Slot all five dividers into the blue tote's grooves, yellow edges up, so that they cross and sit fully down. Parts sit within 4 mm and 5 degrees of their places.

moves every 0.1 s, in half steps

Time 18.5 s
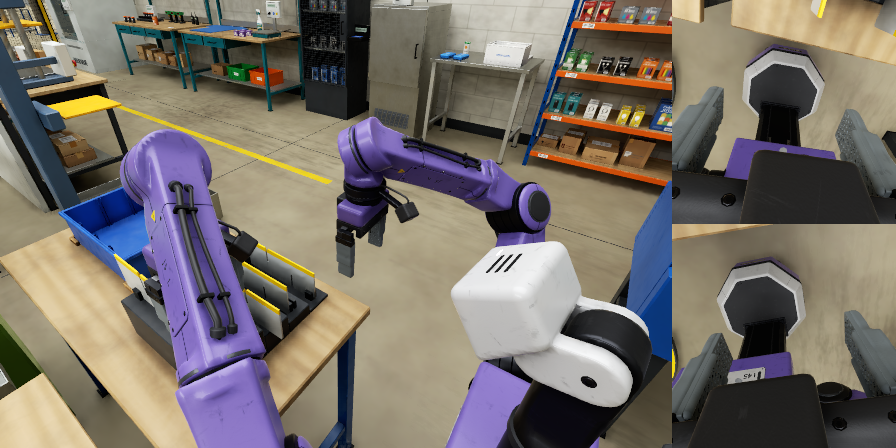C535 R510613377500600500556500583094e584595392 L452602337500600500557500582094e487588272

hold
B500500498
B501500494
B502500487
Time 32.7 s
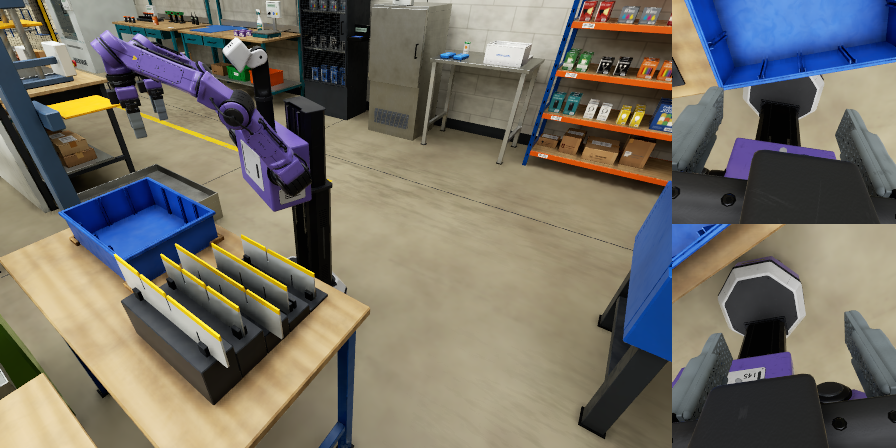C535 R336608572500600500446500584094e352590646 L351597503500600500446500584094e424583510

R502440499e507444496 L500438500e488458504
R500442500e505446497 L500442500e492456502
R500446500e504448498 L500446500e495454503
R500452500e500452500 L500452500e500452500
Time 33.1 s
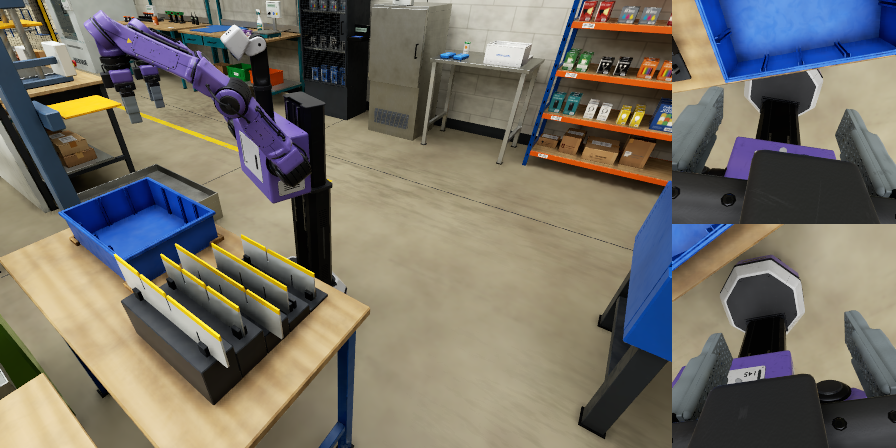C535 R337597572500600500446500584094e353579645 L352586503500600500446500584094e423574510

R500452500e500452500 L500452500e498452501
R500454500e498454501 L500454500e502452499
R500452500e500452500 L500452500e500452500
R500452500e500452500 L500450500e500452500
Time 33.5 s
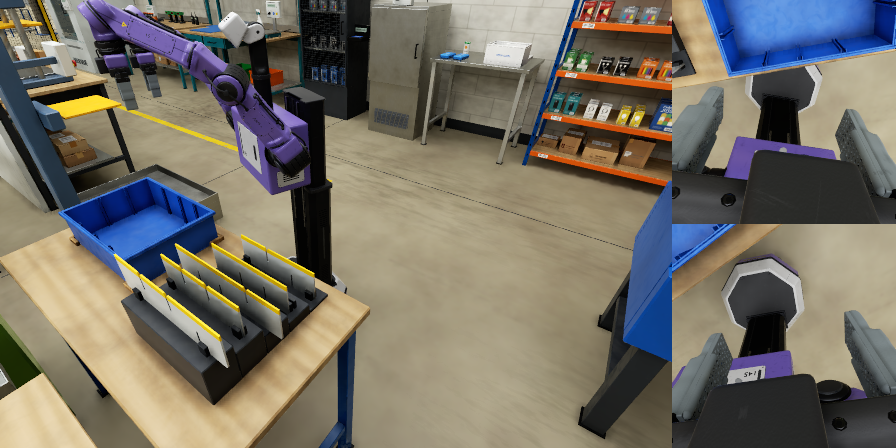C535 R336588572500600500446500584094e353570645 L351577503500600500446500584094e423565510

R500450500e500450500 L500450500e498452501
R502454499e498452501 L500454500e502450499
R502454499e498454501 L500454500e502450499
R500452500e500452500 L502450499e500452500
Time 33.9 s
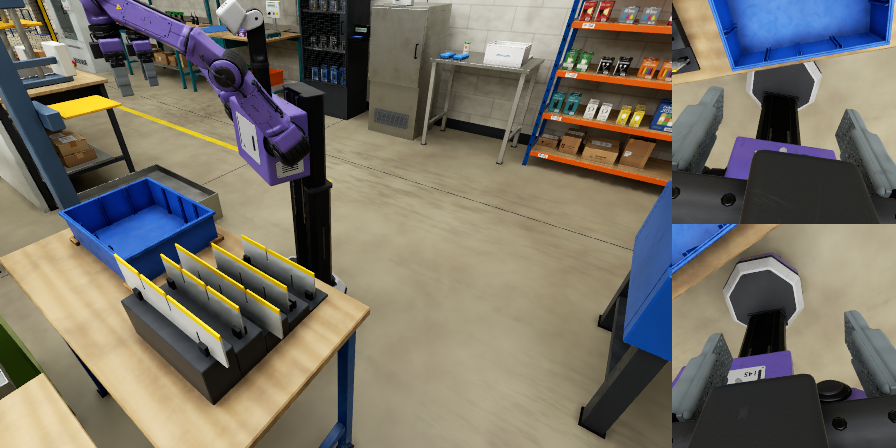C535 R337579572500600500446500584094e353561645 L351568503500600500446500584094e423556510

R500450500e500452500 L500450500e500454500
R500450500e500452500 L500452500e500452500
R500454500e498452501 L500454500e502452499
R500454500e498454501 L500454500e502452499
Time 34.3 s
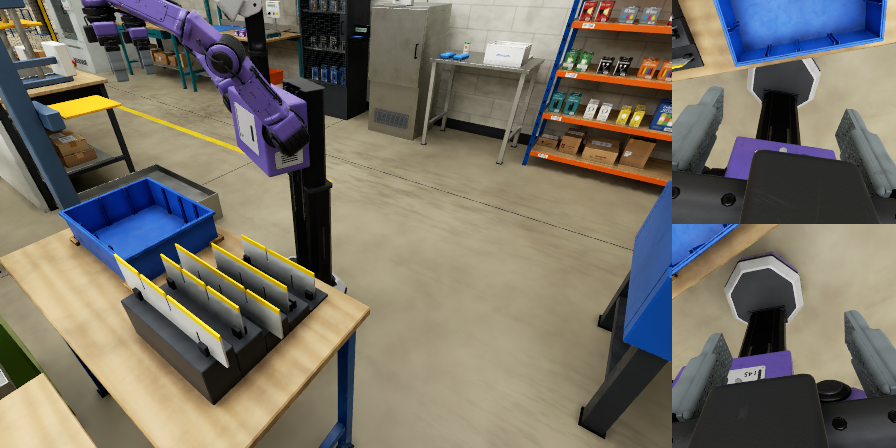C535 R336569572500600500446500584094e353552645 L351559503500600500446500584094e423547510

R500454500e500454500 L500452500e500452500
R500456500e498454501 L500456500e504450500
R500464500e494458505 L500464500e510446497
R500476500e494472505 L500476500e510460497
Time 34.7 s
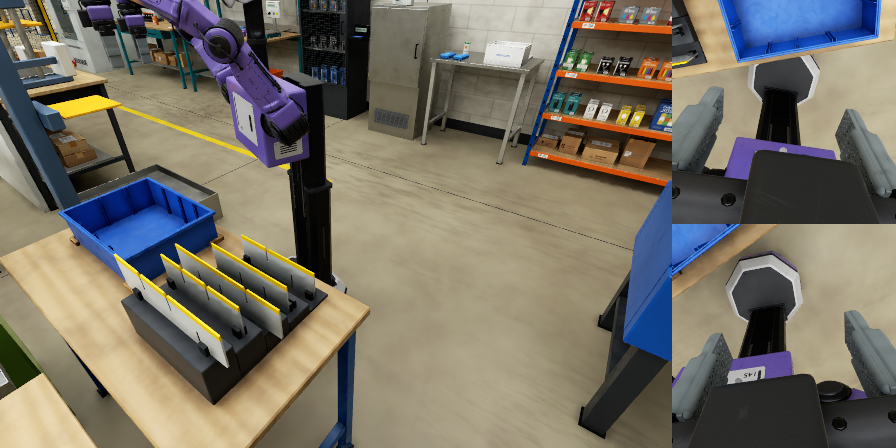C535 R336561572500600500446500584094e353543645 L351551503500600500446500584094e424538510

hold
hold
hold
R502498499
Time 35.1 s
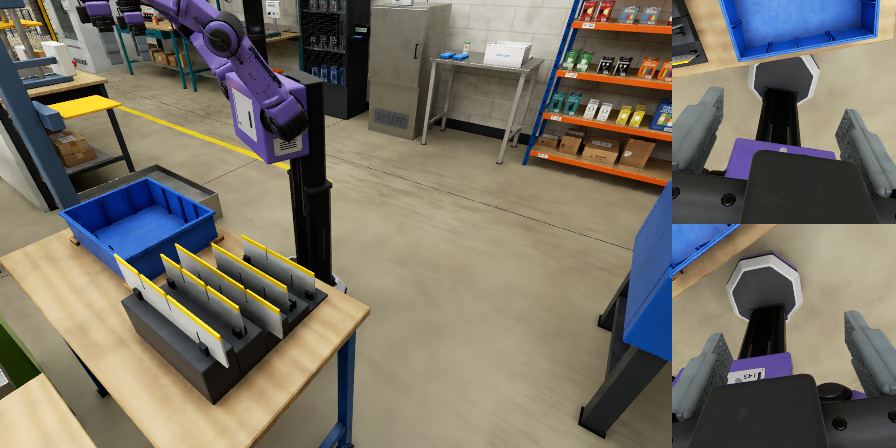C535 R336560572500600500446500584094e352542646 L351549503500600500446500584094e424535510

hold
hold
hold
Le500504482
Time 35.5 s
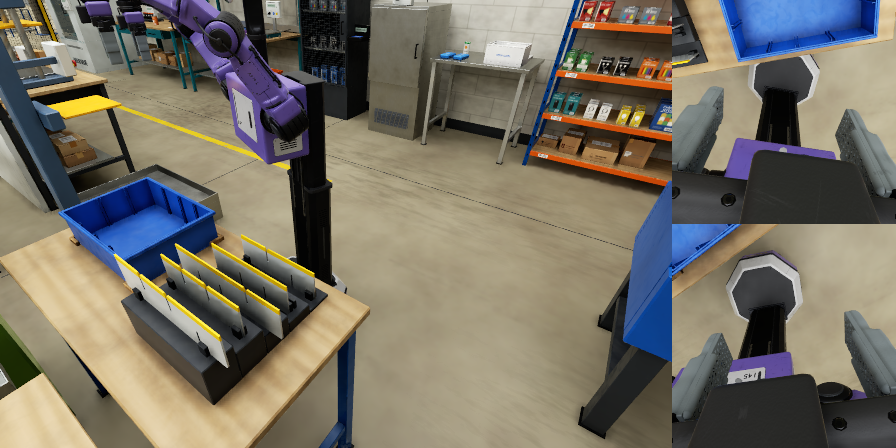C535 R337560572500600500446500584094e352542646 L351549503500600500446500584094e424535510

Le499506471
Le496510466
Le494510471
Le493512474
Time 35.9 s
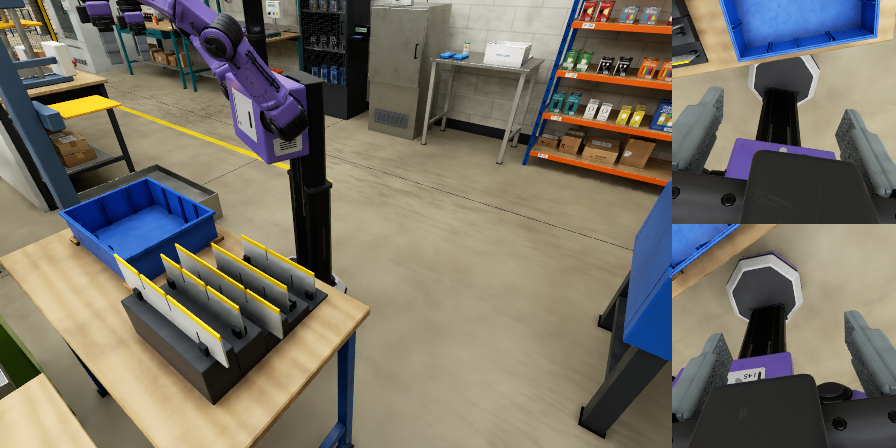C535 R337560572500600500446500584094e352542646 L351549503500600500446500584094e424537504

hold
hold
hold
L507506492500502500460
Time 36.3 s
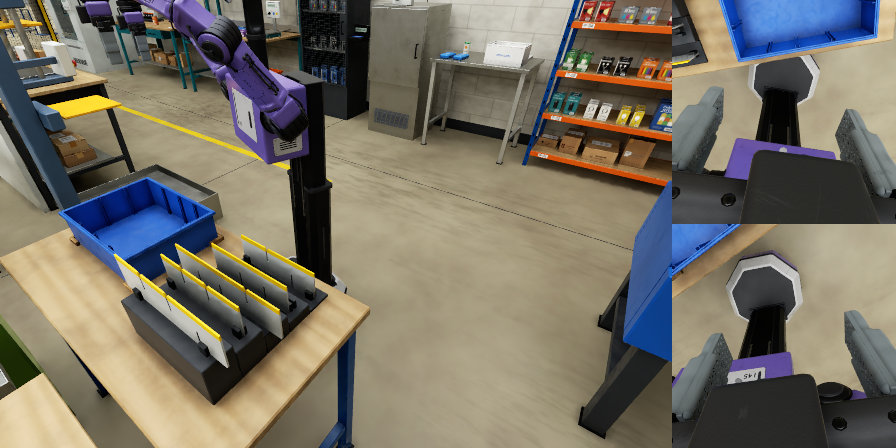C535 R337560572500600500446500584094e352542646 L351549503500600500446500584094e423538502

L514514479500506500460
L525526460500514500460e542494450
L535538442500518500482
L547552424500524500500
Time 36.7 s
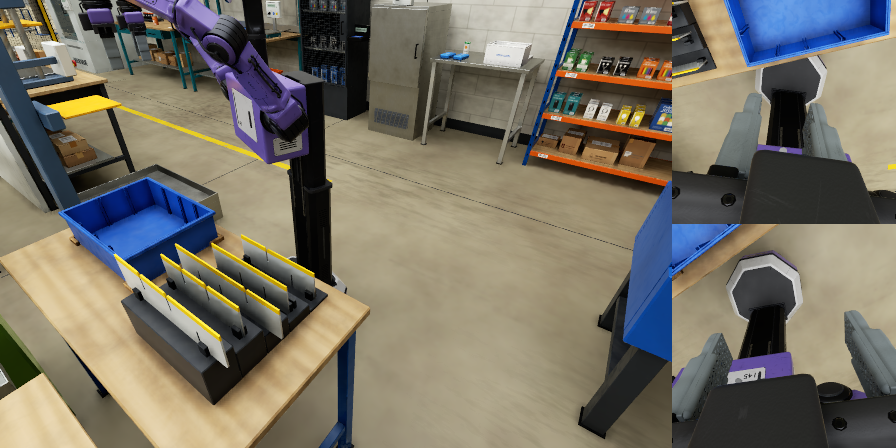C535 R336560572500600500446500584094e352542646 L355554497500600500453500588036e430537494

L553562415500528500500
L556568408500530500500e567538398
R500500500 L556568408500530500500e563550405
L556568408502528499500e561556413
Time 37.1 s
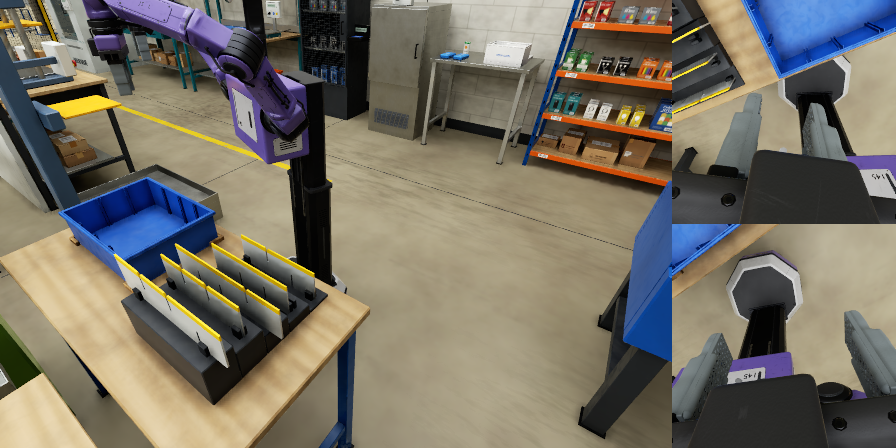C535 R337560572500600500446500584094e352542646 L366566480499600500470500595036e443543475

L555570411501528497500e557560423
L555570411499528498500e557564431
L555570411499530498500
L555570411500530500500
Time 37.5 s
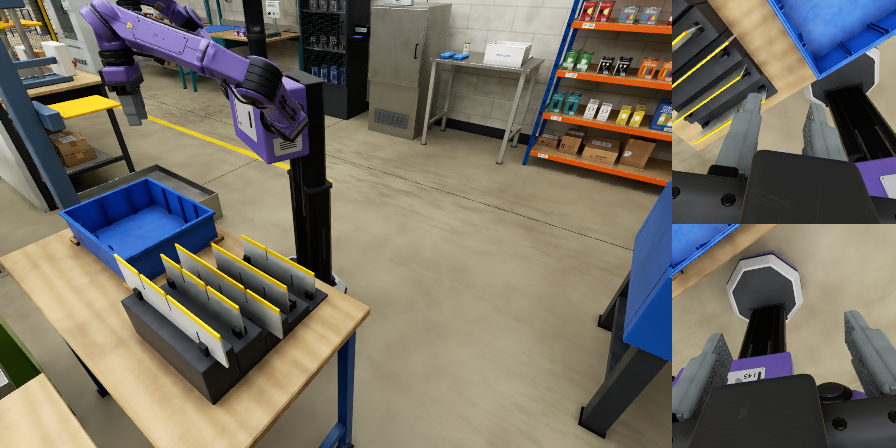C535 R337560572500600500446500584094e352542646 L376579464500600500488500599036e455555462

L554572412500528500500
L554574412500528500500
L554574412499528498500e546572467
L554574412499528498500e544572473
